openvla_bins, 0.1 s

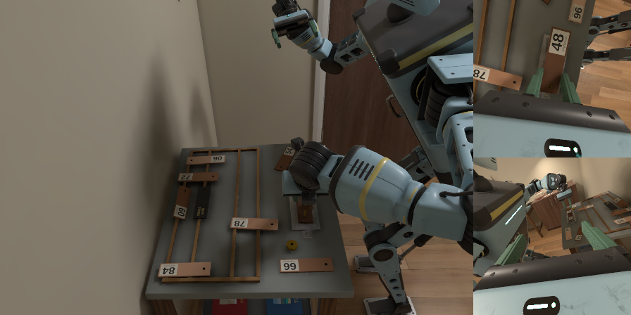R 193 -382 1229, 11 73 -68, -96 25 12, 110. L 168 95 946, 10 39 91, 100 -3 -9, 35. Base. Camera 754, -9 -78 -62

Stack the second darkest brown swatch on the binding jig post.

128 128 128 128 128 128 255 128 130 129 125 128 128 59 128 128 128
